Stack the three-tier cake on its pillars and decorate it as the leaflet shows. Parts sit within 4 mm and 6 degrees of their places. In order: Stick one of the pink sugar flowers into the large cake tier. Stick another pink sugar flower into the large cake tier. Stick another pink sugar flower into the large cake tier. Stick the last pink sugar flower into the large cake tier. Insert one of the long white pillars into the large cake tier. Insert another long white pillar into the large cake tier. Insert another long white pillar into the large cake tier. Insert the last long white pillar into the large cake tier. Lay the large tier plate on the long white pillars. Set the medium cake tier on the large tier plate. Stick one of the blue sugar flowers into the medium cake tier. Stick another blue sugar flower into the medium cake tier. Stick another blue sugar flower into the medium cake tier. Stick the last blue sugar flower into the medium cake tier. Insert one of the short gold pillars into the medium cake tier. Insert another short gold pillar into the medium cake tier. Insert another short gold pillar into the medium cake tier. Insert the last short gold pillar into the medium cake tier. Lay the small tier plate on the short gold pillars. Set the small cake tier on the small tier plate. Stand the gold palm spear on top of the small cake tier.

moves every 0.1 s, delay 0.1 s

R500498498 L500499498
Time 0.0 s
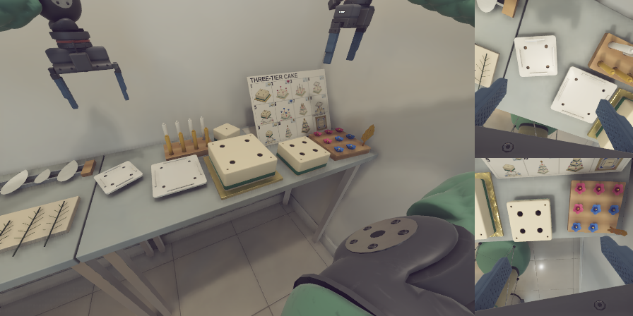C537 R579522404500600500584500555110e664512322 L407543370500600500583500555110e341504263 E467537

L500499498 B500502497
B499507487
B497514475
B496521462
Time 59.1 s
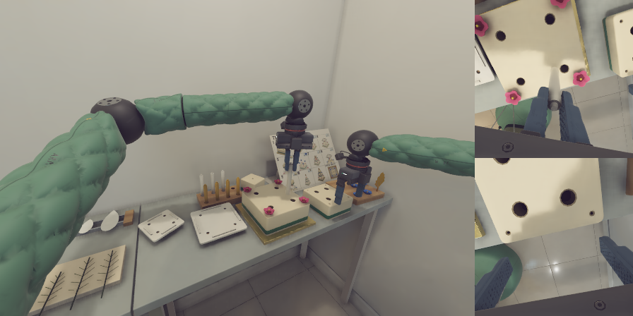C520 R604594391500600500591500542108e677534287 L547563391500600500600500491015e424514359 E504520

L514509498
L514512497
L509511498
L503510498
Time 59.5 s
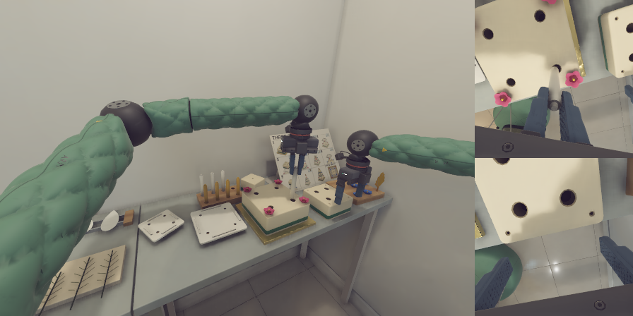C520 R604594391500600500591500542108e677534287 L552568390499600500600501491015e429517360 E504520

L499510499e505508503
L498516499e504509503
L499522499e505515505
L499527499e505519506
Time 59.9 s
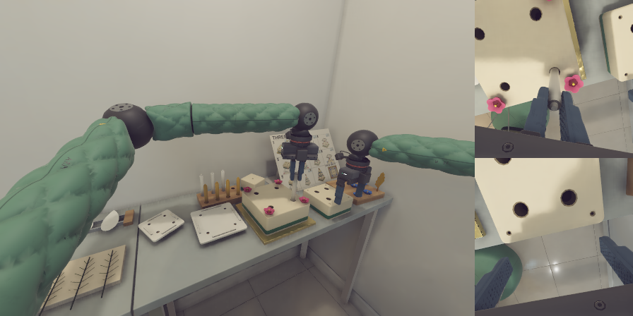C520 R604593391500600500591500542108e677534288 L552575390500600500600500491015e429519361 E504520

L499527499
L499522499
L499516499
L499510499
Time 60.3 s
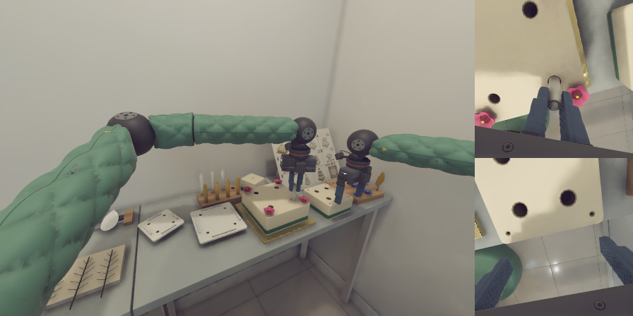C520 R604593391500600500591500542108e677534287 L552584390500600500600500491015e429524362 E504520

L499506499
L499502499
hold
hold
L499499499500500500519
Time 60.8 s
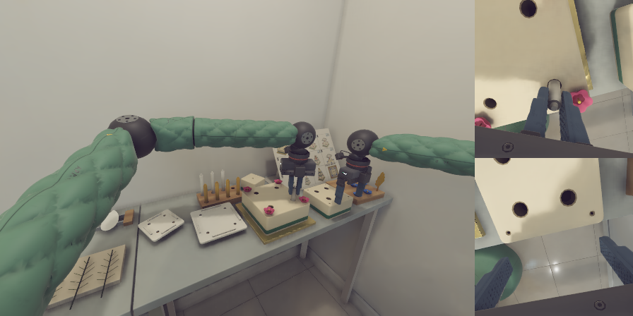C520 R604593391500600500591500542108e677534287 L552586390500600500600500491015e429525363 E504520

hold
hold
hold
hold
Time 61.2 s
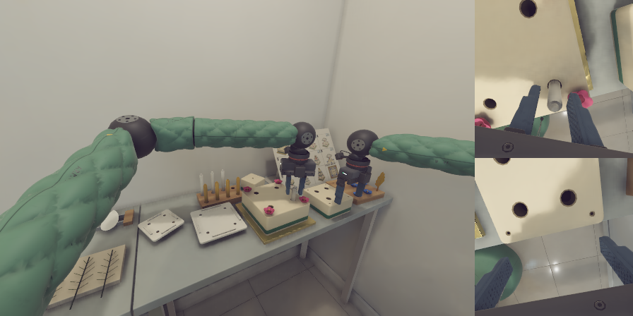C520 R604593391500600500591500542108e677534287 L552587390500600500600500491034e429525363 E504520

hold
hold
hold
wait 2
L499486499
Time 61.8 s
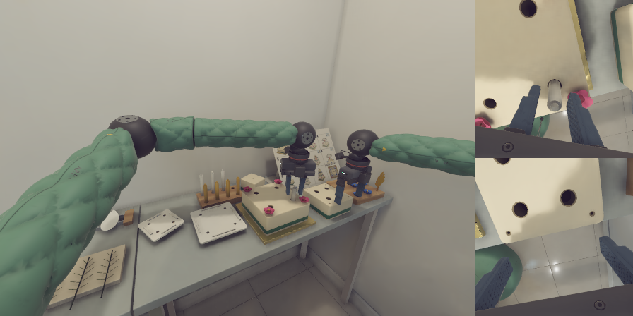C520 R604593391500600500591500542108e677534287 L552587390500600500600500491034e429525363 E504520

L498471499
L495455501e502482495
L490450504e500480494
L479450512e491484494
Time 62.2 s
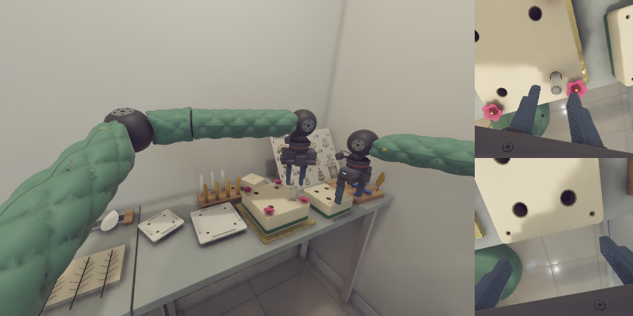C520 R604593391500600500591500542108e677534287 L551571391500600500600500491034e427518360 E504520

L467460520e482492495
L456472527e475498496
L451484529e472504497
L449493530e471508497
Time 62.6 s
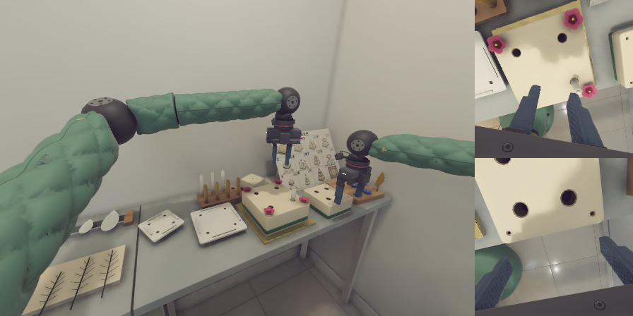C520 R604594391500600500591500542108e677534288 L534559401500600500600500491034e416515357 E504520

L449498530e473511498
L450502530e474513498
L449506531e474514498
L450512530e477517499
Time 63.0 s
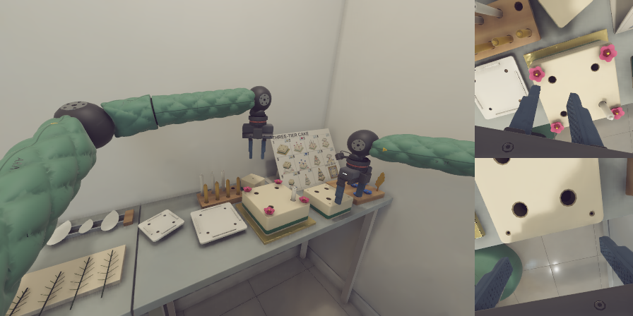C520 R605593391500600500591500542108e677534287 L514560414500600500600500491034e402518355 E504520

L450516529e478518499
L451519530e480519499
L453520528e482519499
L458522525e485520500
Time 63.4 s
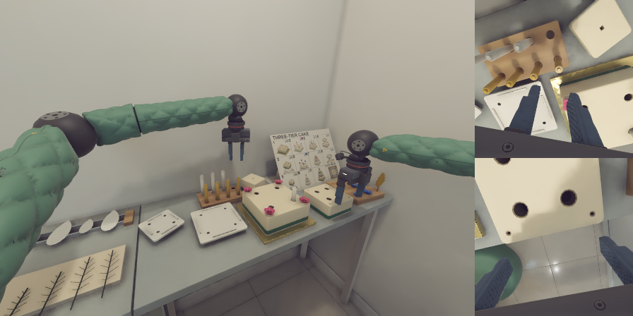C520 R605593391500600500591500542108e678535287 L495568427500600500600500491034e391524353 E504520

L464522521e490517501
L476519513
L487516506
L495509502
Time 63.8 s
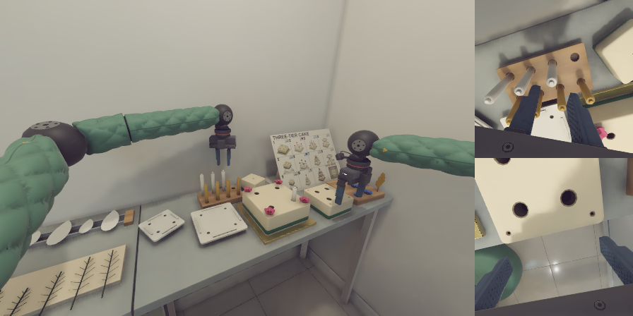C520 R605594391500600500591500542108e678535287 L484577433500600500600500491034e386529352 E504520

hold
hold
hold
L498505499
L499513499
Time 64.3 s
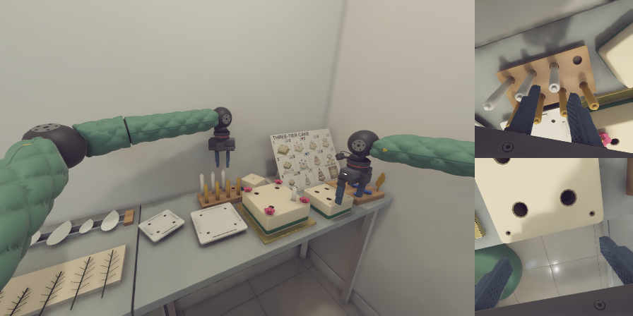C520 R605594391500600500591500542108e678535287 L484578434500600500600500491034e386530352 E504520

L499520499500499500500
L499522499
L499519499
L499512499
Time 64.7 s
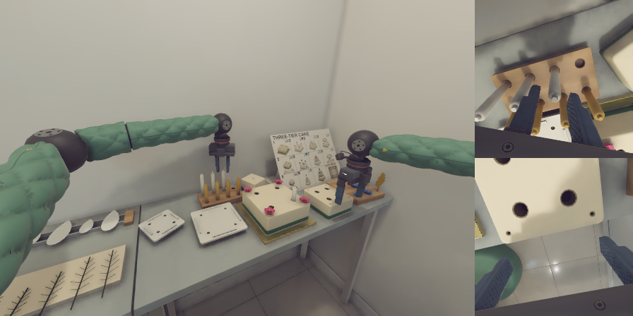C520 R605594391500600500591500542108e678535287 L484587433499600500600500492034e385534353 E504520

L499504499
hold
hold
L499499499501500500477
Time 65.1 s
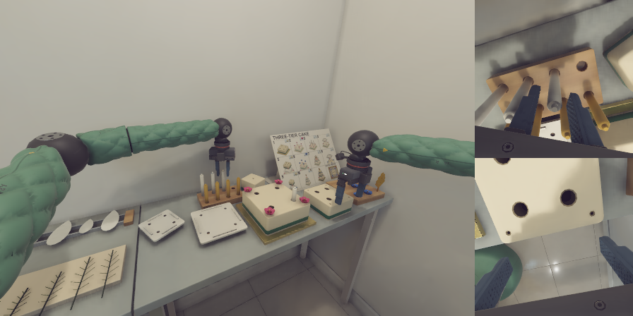C520 R605594391500600500591500542108e678535287 L484589434500600500600500492034e385535353 E504520

hold
hold
hold
hold
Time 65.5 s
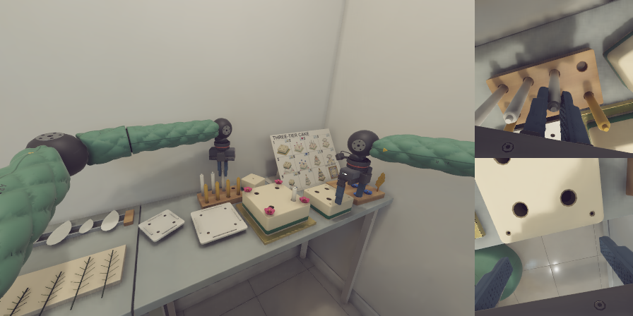C520 R605594391500600500591500542108e678535287 L484589434499600501600501492015e385535353 E504520

hold
L499498499500500499495
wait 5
L500499499
hold
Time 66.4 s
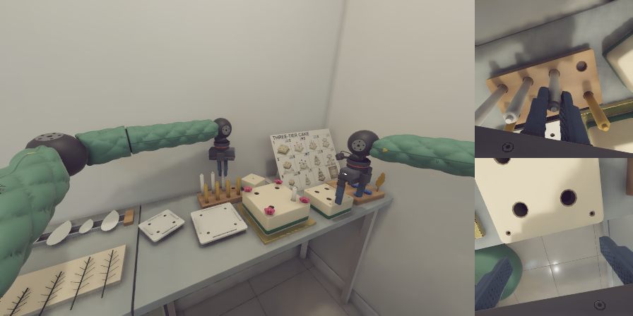C520 R605594391500600500591500542108e678535287 L484589434500600500600500492015e385535353 E504520

hold
hold
L499487499e509495503
L499473499e510488502
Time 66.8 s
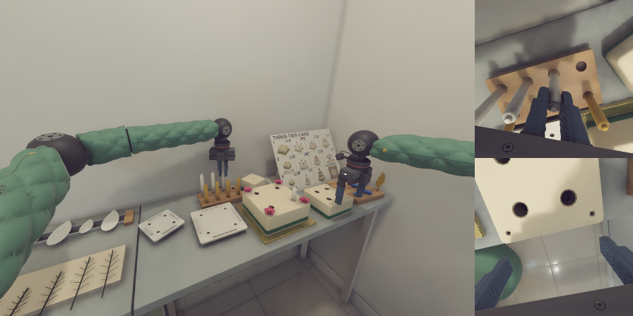C520 R605593391500600500591500542108e678535287 L484588433500600500600500492015e385534353 E504520

L500458498500500500500
L501450496
L505447491e513480500
L509446486e514479500
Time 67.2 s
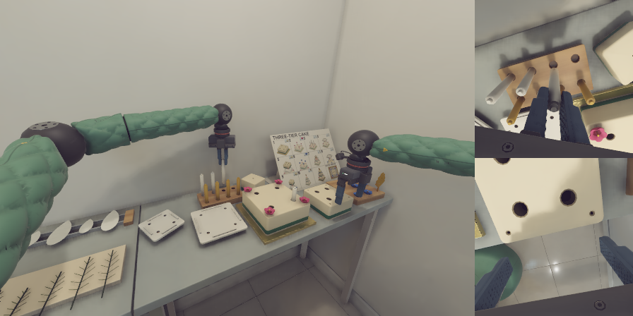C520 R605593391500600500591500542108e678535287 L485569432500600500600500492015e387525351 E504520

L515452478e514480500
L522459470e514482500
L527470462e514486501
L530481459e514491502
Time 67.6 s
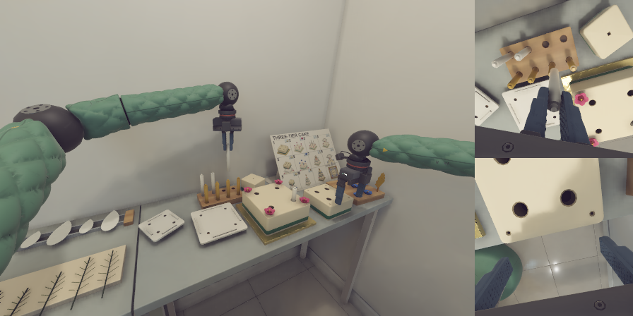C520 R605594391500600500591500542108e678535287 L494553421500600501600500492015e390516350 E504520

L531489457e514494503
L533495455e515495504
L533501454e516497505
L533506454e517499506
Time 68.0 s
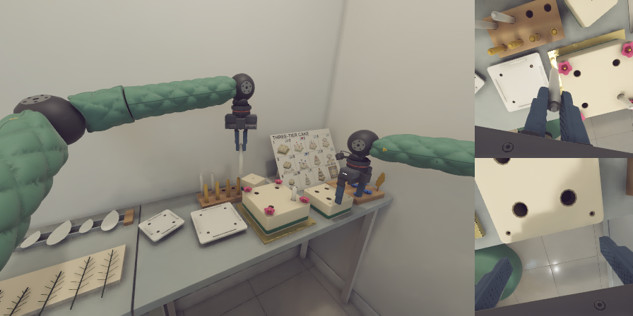C520 R605593391500600500591500542108e678534287 L508550403500600501600500492015e394512350 E504520

L532511457e518502508
L531515458e519504509
L527518463e518506509
L521519469e516508508
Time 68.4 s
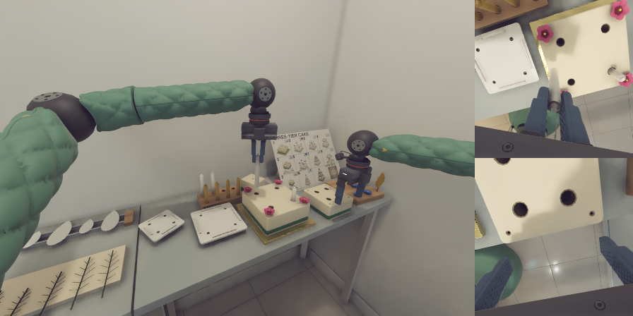C520 R605594391500600500591500542108e677535287 L520557386500600501600500492015e399512352 E504520

L514517480e512509507
L507515488
L501508495
hold
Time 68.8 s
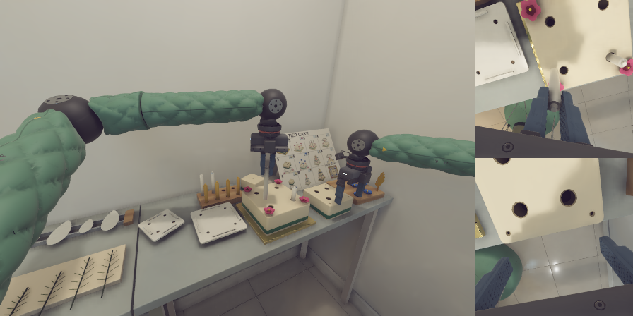C520 R605593391500600500591500542108e677534287 L525563381500600500600500492015e401513353 E504520

hold
hold
L507503498
L514508498
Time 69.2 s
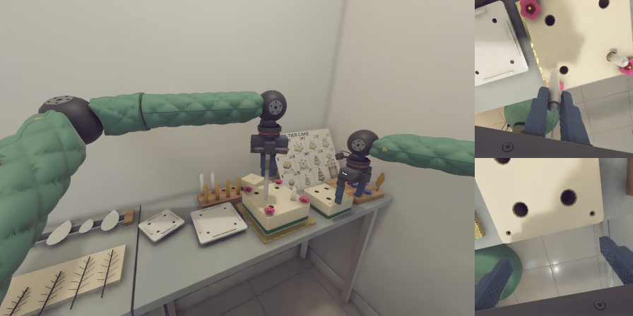C520 R605593391500600500591500542108e677534287 L526563381500600500600500492015e402514354 E504520

L514511498
L509511498
L503510498
L500511498
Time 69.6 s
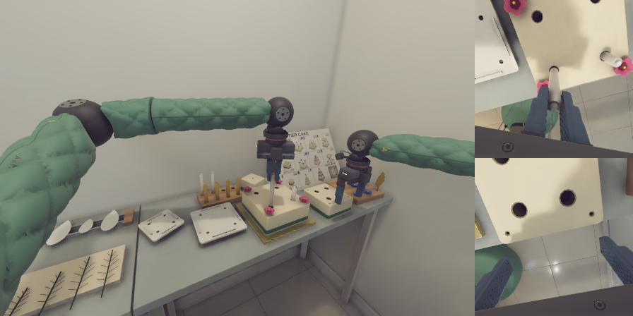C520 R605593391500600500591500542108e677534287 L530569380500600500600500492015e406516355 E504520

L499516499e504510505
L499522499e505513506
L499527499e505517507
L499528499e504518507
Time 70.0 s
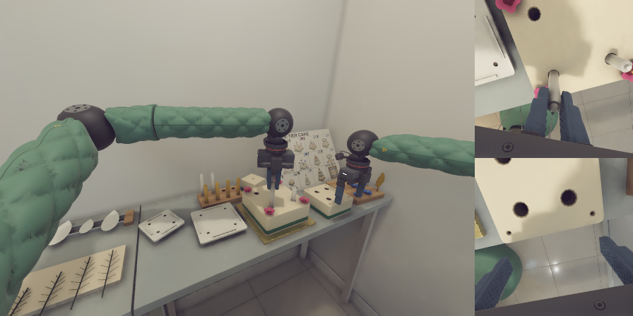C520 R605593391500600500591500542108e677535288 L530578380500600500600500492015e406520357 E504520

L498522500
L498516499
L499510499
L499506499
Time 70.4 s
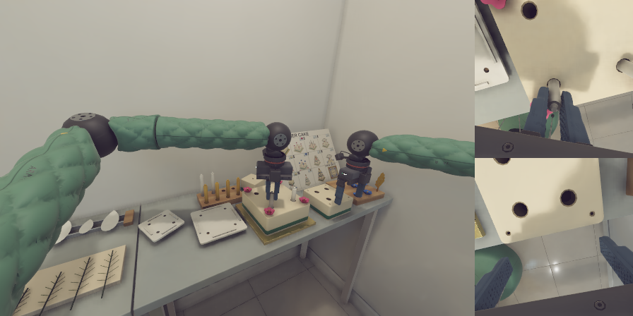C520 R605594391500600500591500542108e677535287 L530586380500600500600500492015e406524358 E504520

L499502499
hold
hold
L499499499500500500519
hold
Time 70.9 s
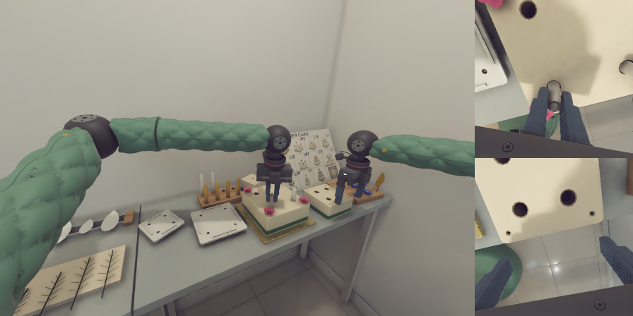C520 R605594391500600500591500542108e677535287 L530587380500600500600500492015e406525358 E504520

hold
hold
hold
hold
L499486499
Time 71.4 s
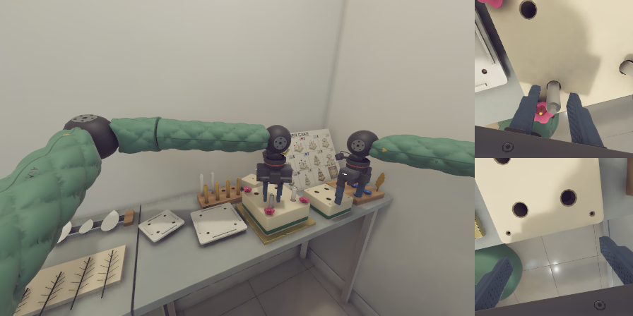C520 R605594391500600500591500542108e677535287 L530587380500600500600500492034e406525358 E504520

L499472499
L497456501e503483495
L492449505e501480493
L482448513e494483492
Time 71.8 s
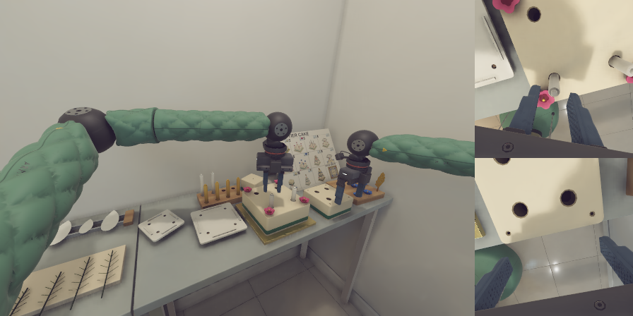C520 R605593391500600500591500542108e677534287 L529572381500600500600500492034e405517356 E504520

L472456521e487490493
L463469529e482498494
L458479534e479503494
L454488537
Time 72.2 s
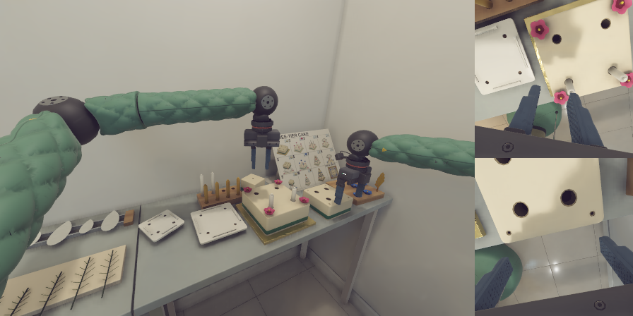C520 R605594391500600500591500542108e677534288 L518559391500600500600500492034e399514353 E504520

L455493536
L454500536
L456505535e484513498
L454510537e484514498
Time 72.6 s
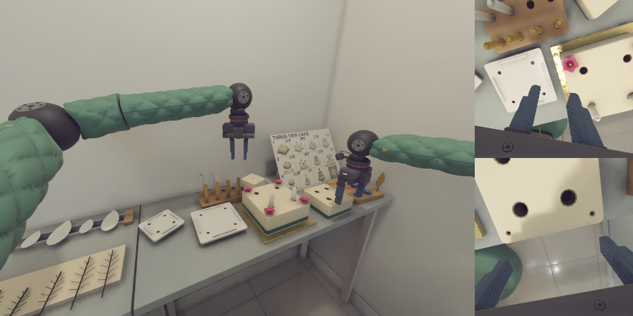C520 R605593391500600500591500542108e678535287 L497558408500600500600500492034e386518349 E504520

L455513536e486515499
L456519535e487519500
L460523532e491520502
L467527526e494520503
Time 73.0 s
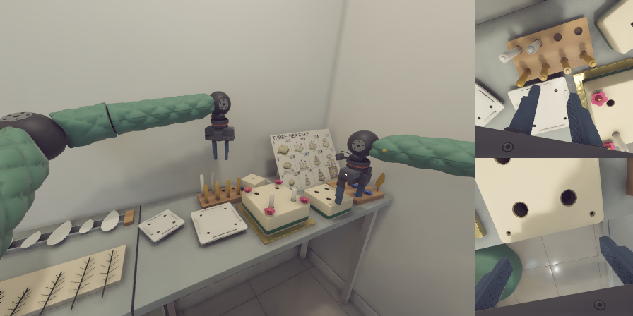C520 R605594391500600500591500542108e678535287 L480566422500600500600500492034e378524347 E504520

L474529520e496520504
L484527511e500516505
L493519504e502513505
L498510500
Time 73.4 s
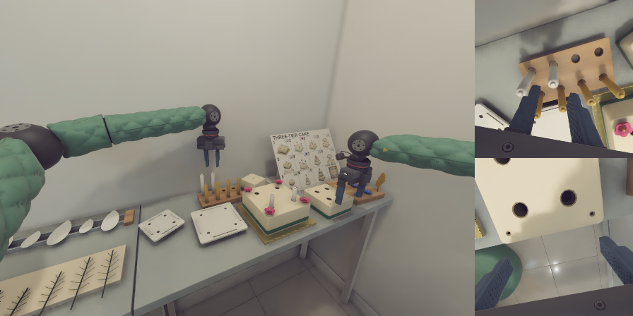C520 R605594391500600500591500542108e678535287 L473577428500600500600500492034e375529347 E504520

hold
hold
hold
L499505498
L499513498
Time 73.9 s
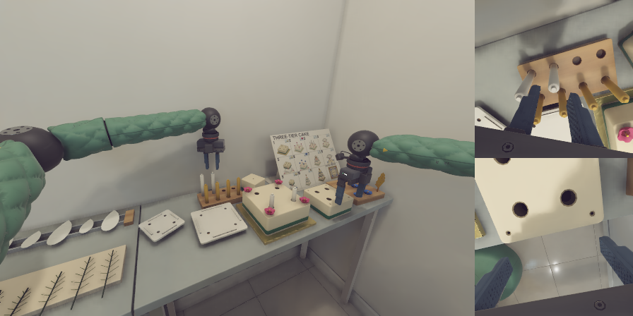C520 R605594391500600500591500542108e678535287 L473579428500600500600500492034e375530347 E504520

L499520498
L499522499
L499519499
L499512499
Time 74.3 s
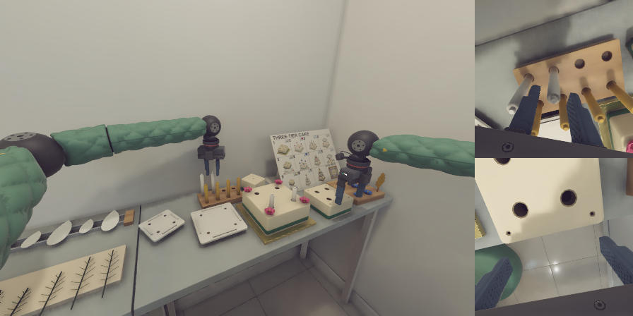C520 R605594391500600500591500542108e678535287 L473588428500600500600500492034e374535348 E504520

hold
hold
L499498499500500500477
hold
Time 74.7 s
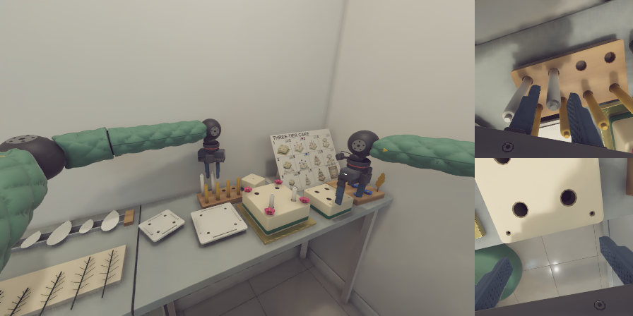C520 R605594391500600500591500542108e678535287 L473589428500600500600500492034e374536348 E504520

hold
hold
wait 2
L498499499500500500495
hold
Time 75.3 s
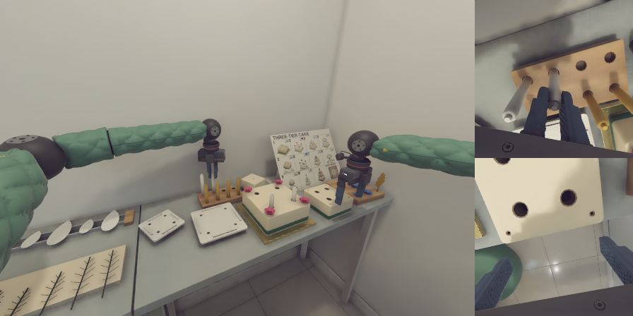C520 R605594391500600500591500542108e678535287 L473589428500600500600500492015e374536348 E504520

L499499499
hold
hold
L499487499e507496503
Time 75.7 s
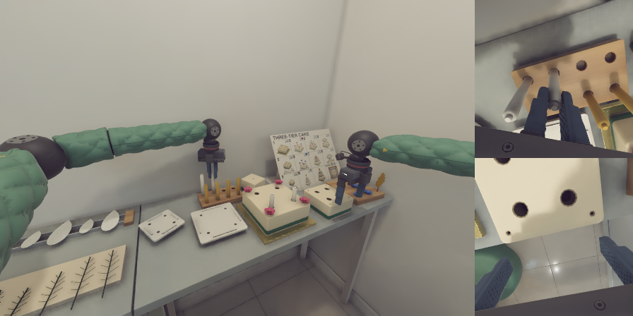C520 R605594391500600500591500542108e678535287 L473589428500600500600500492015e374536348 E504520

L500473499e508490502
L503456498e511484502
L508448496e517479504
L519447494
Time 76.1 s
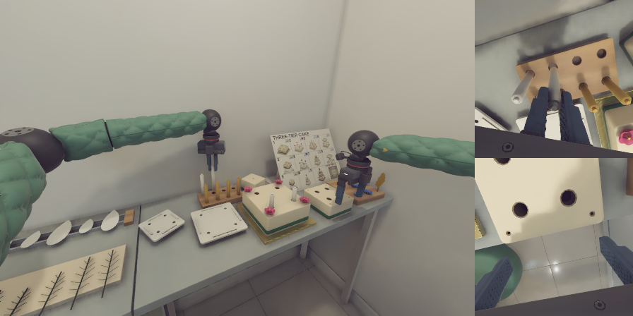C520 R605593391500600500591500542108e678535287 L474574428500600500600500492015e376528347 E504520

L531452492
L541463490
L548470488e541485514
L551478487e543488514
